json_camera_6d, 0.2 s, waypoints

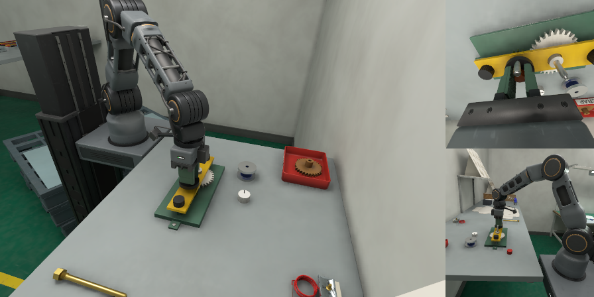R -88 70 638, -6 85 52, 25 -50 83, 19. Base. Camera 482, 5 -85 -53
{"arm": {"position": [-0.088, 0.070, 0.638], "rotation": [-0.966, -0.182, 0.184, 0.252, -0.496, 0.831], "gripper": 0.019}, "base": [0.000, 0.000, 0.000]}

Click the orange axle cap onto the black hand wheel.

{"arm": {"position": [-0.088, 0.069, 0.637], "rotation": [-0.966, -0.182, 0.184, 0.252, -0.498, 0.830], "gripper": 0.028}, "base": [0.000, 0.000, 0.000]}
